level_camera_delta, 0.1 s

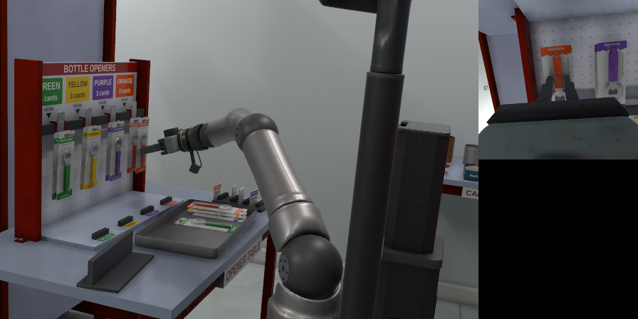R -255 333 1734, -89 32 32, -33 1 -94, 22. Base. Camera 1279, 1 19 98, 100 -7 0

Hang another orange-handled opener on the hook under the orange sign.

R490501503500500500478 B500500500
